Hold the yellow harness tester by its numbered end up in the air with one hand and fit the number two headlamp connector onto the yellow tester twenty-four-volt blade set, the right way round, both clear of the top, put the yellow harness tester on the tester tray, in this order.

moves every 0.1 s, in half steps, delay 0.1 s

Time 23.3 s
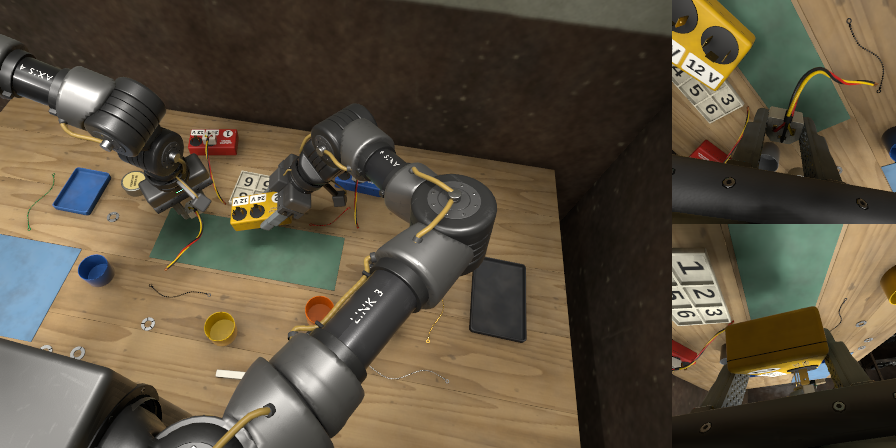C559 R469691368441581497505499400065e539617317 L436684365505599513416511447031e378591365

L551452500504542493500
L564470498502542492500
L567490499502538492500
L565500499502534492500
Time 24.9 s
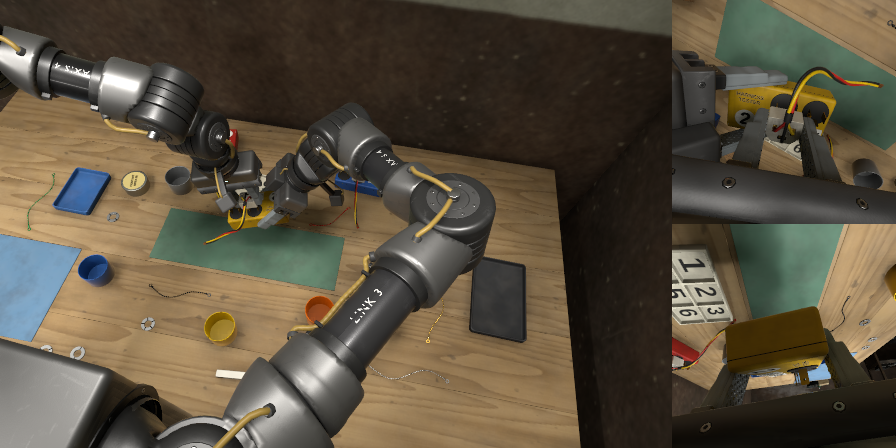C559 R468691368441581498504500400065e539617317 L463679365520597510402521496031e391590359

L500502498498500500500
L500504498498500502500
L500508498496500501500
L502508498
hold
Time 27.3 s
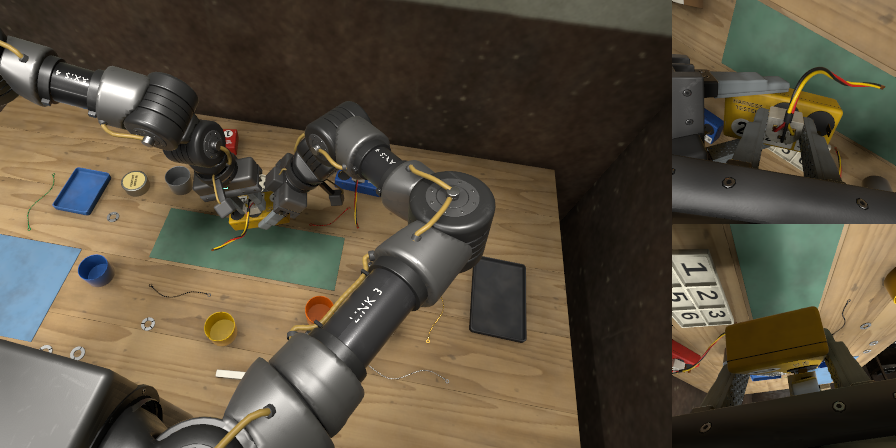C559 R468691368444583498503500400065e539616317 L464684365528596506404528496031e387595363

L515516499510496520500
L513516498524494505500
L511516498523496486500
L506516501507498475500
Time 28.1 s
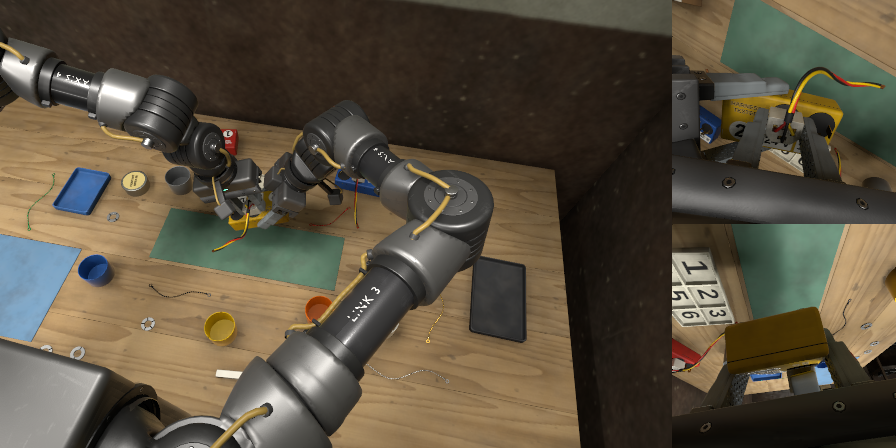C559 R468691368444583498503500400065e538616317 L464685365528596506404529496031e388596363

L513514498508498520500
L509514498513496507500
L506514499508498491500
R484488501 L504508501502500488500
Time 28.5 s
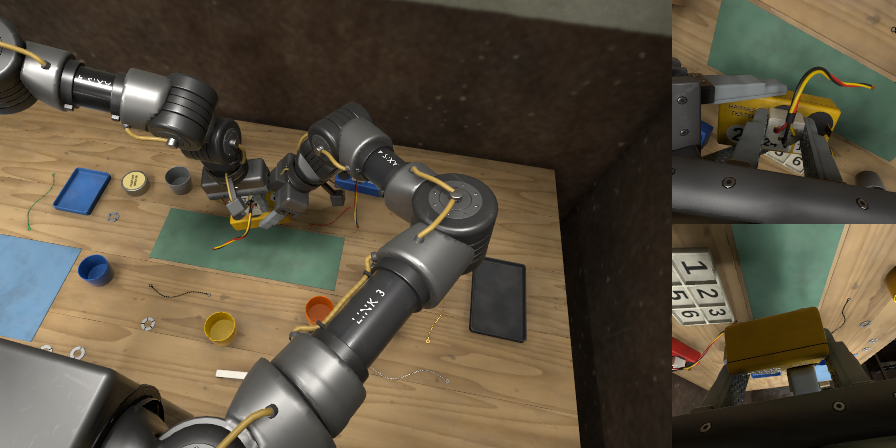C559 R469691368442582498504501400065e539617317 L465685365518598506402518496032e395595359

R487492502 L500504502
R496498499 L502498500502500500500
R503504496 L503496496
R505506497 L503494496502500502500
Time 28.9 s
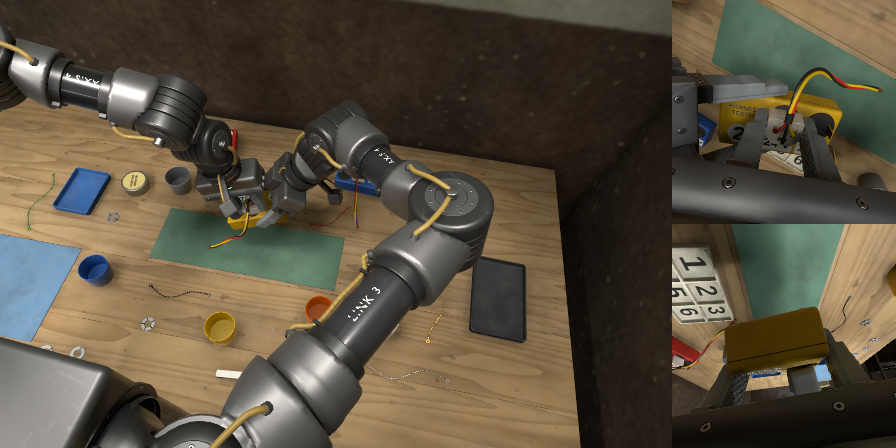C559 R468691369442582498504500400065e539617317 L464685365522597507403523496032e391595360

hold
hold
hold
hold
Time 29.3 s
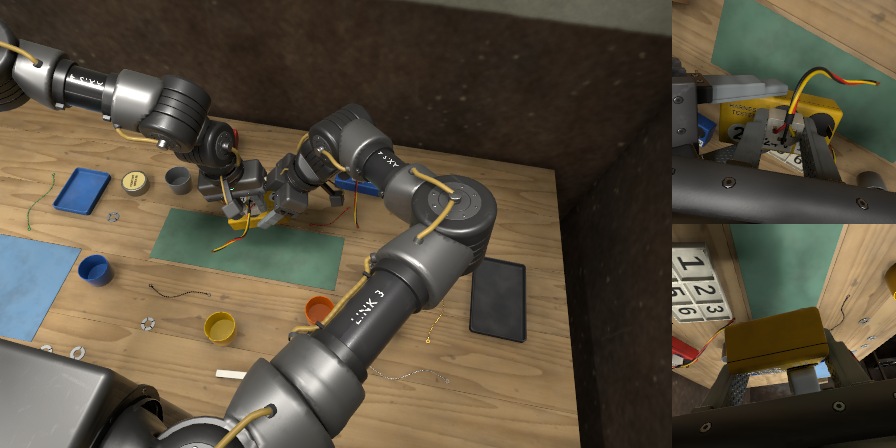C559 R468691368441580498504500400065e539617316 L465685365521597507402522496032e392595360

L500492498
hold
hold
R502508500 L498494500
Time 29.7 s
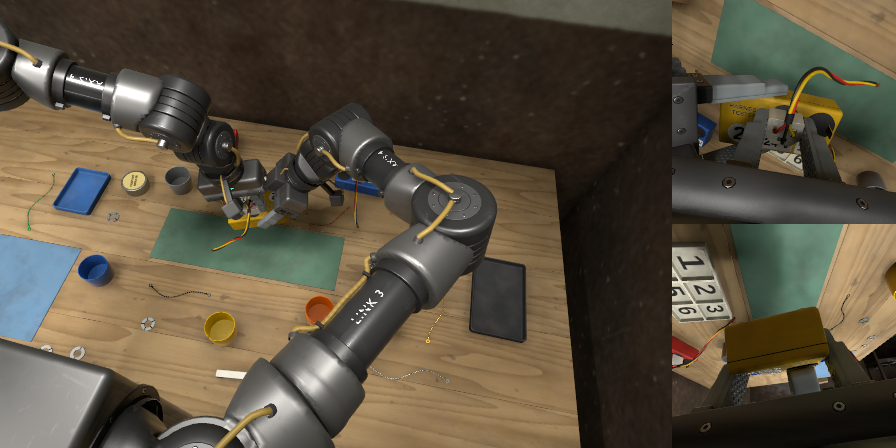C559 R468690368440580498504500400065e539617316 L465685365521597507402521496032e392594360

R502506498 L500496500
R502504498 L500498500
R503502496 L500500500500500500510
R500500498 L500500500500500500504
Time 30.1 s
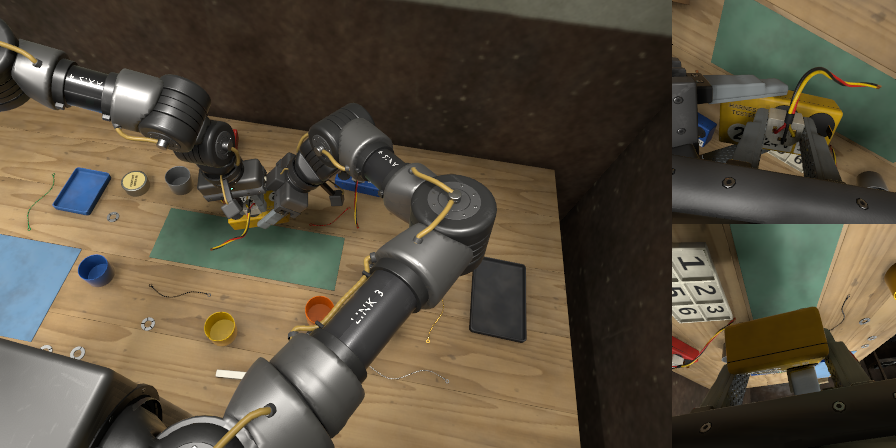C559 R468691368441580498504500400065e539617316 L465685365521597507402522496032e392595360

L498494502
L492482500
L488466500
L484450497
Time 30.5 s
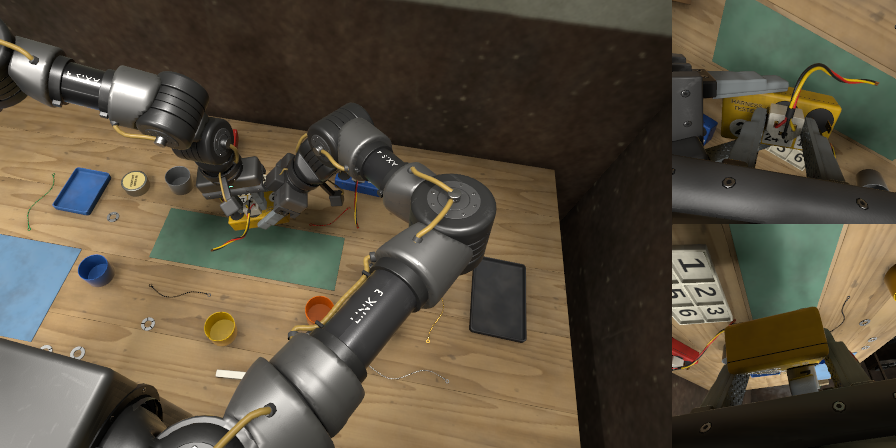C559 R468691368441581498504500400065e539617317 L464683365522597507402522496036e392594360

L476436499504498501540
L462426499506498503540
L438430504509498506540
L408450511513496509540
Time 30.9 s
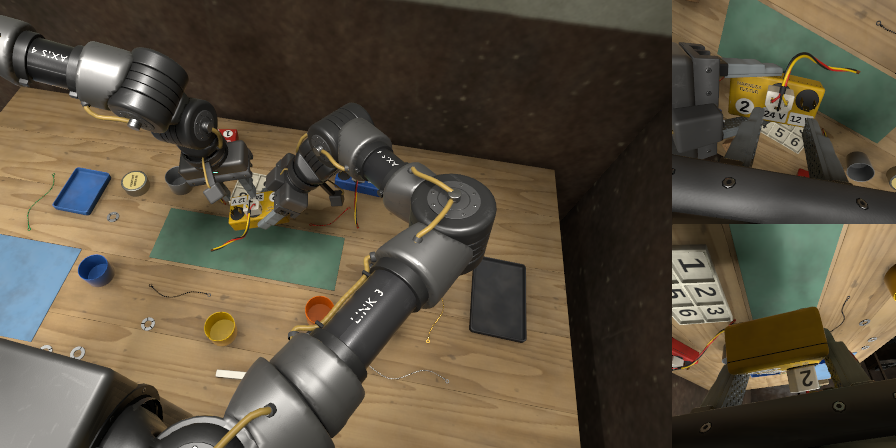C559 R468691368441581498504500400065e539617317 L459671365520597510402521496047e387585360

R509500498500504500500 L387474516517496509500
R524500492500510502500 L376492518518496510500
R547500487499520504500 L380502519516496511500
R571500479499530504500 L391506517514496511500
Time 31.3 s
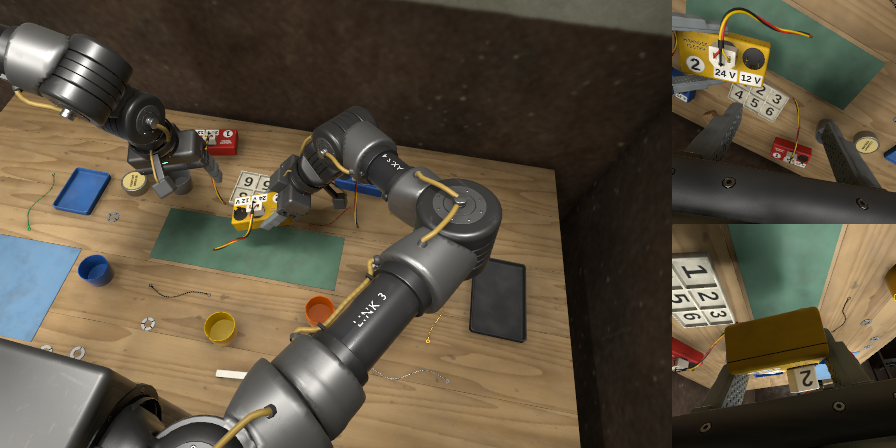C559 R471691368441581500500500400065e541618315 L437666368515597521401516495079e373576362

R591502475501536506500e572508416 L409504515513496509500
R601502473501540506500 L429502510511496508500
R603502473501540506500 L452502507
R603502473501542504500
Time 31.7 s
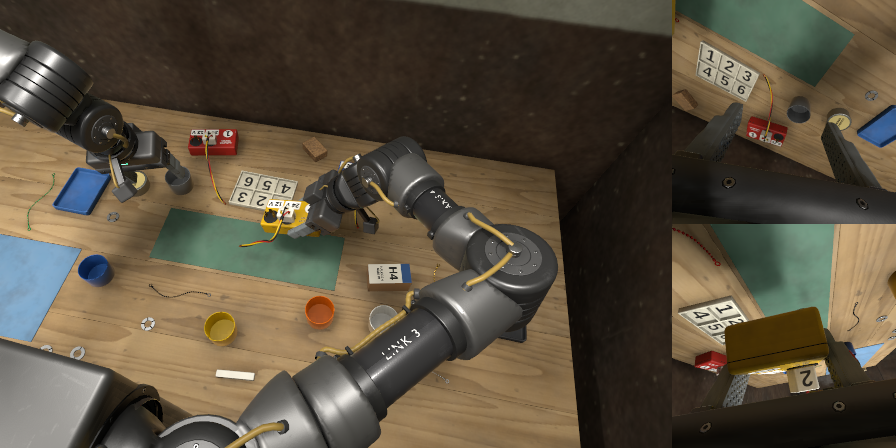C559 R488692363440579515476500403065e553619300 L421667371509595529401511494079e362574363

R603504471501542506500
R605504472503542507500 L500500500
R605504472503542505500
R605502472503542505500
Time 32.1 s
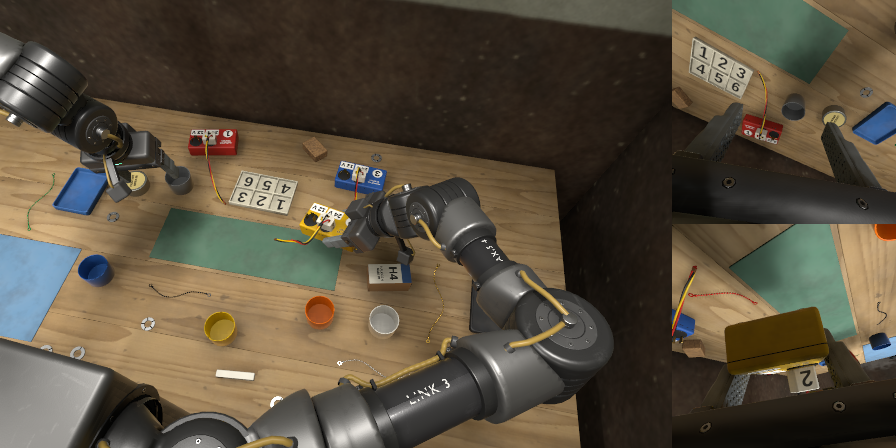C559 R508692358444576532450499413065e564622281 L419667371508595529401510494079e361574363

R603500473503542505500
R605502474503542505500e519492416
R607502474504542503500
R607502472506542503500
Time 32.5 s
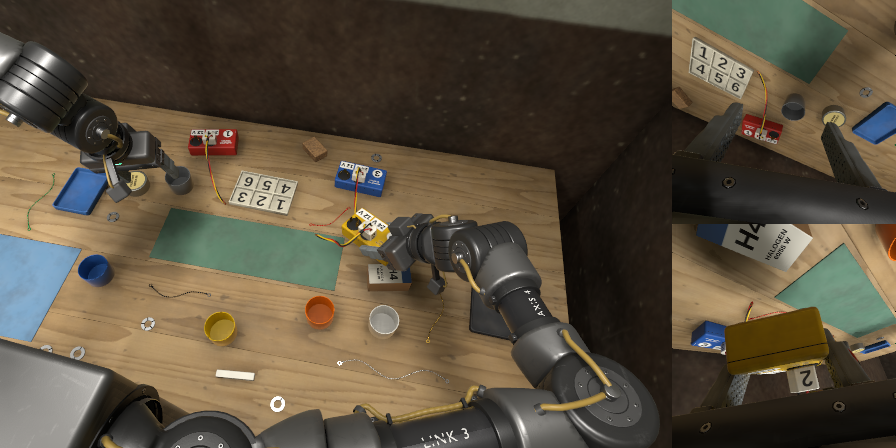C559 R528693353453574548428499431065e569622263 L419667371508595529401510494079e361574363

R608504470506542503500
R607502472506542503500
R610502471504542503500
R608502470506542503500
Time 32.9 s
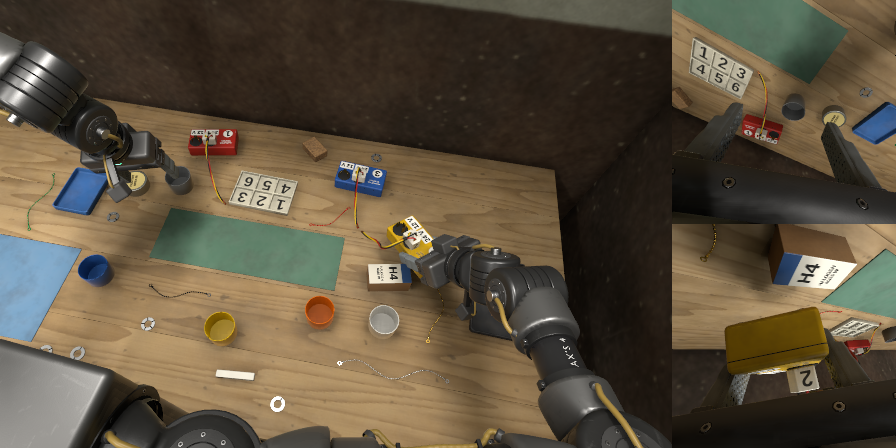C559 R549694348467572561412499453065e570620248 L419667371508595529401510494079e361574363

R608502470506542501500
R606502470506542501500
R608502468506542501500
R608504468506542501500
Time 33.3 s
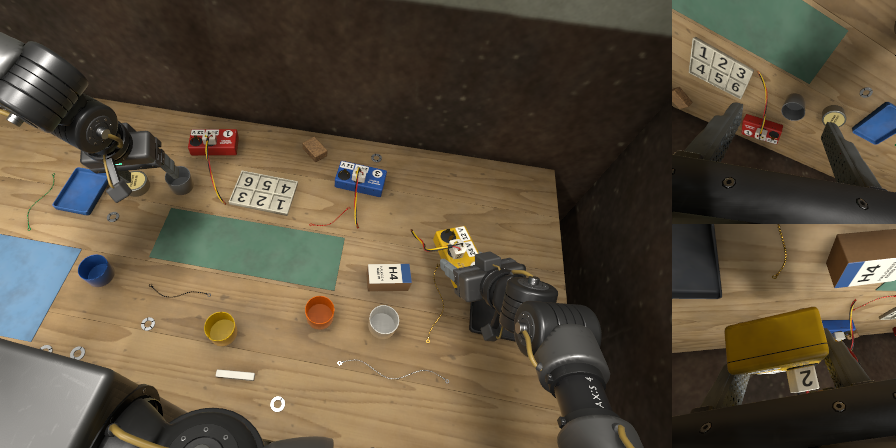C559 R570695343484569571402499480065e570619238 L419667371508595529401510494079e361574363

R606516470506542499500
R599532473506542499500
R580552475504540499500
R550566485504534499500
